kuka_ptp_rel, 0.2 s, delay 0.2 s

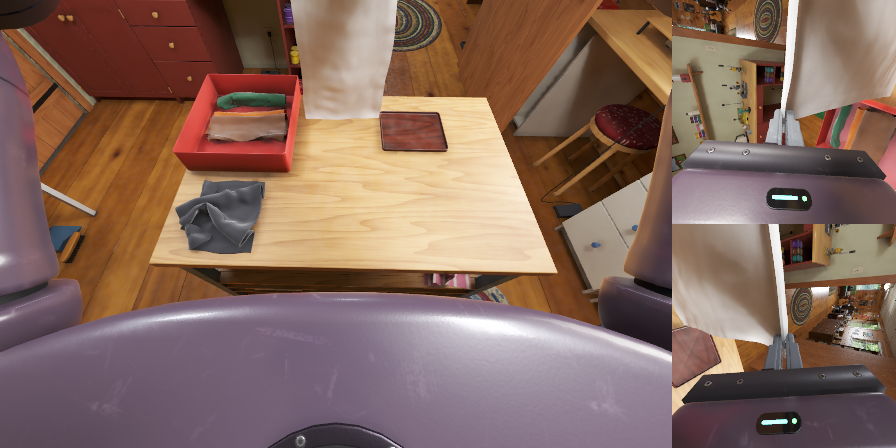R joints 125 7 -124 47 -49 7 49, 794 -115 472, 83 0 -56, 56 0 83, 5. L joints 124 3 -124 43 -50 8 50, 796 92 472, 83 0 -56, -56 0 -83, 5. Torso joints 709. Base. Head 0 63. Camera 99 0 603, 46 0 -89, 0 -100 0

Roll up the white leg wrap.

R: PTP_REL {A1 -1.18, A2 0.06, A3 0.03, A4 0.17, A5 1.03, A6 -1.36, A7 0.17}
R: GRIP(4.4)
L: PTP_REL {A1 -1.03, A2 0.62, A3 0.11, A4 0.80, A5 1.20, A6 -1.51, A7 0.13}
L: GRIP(4.3)
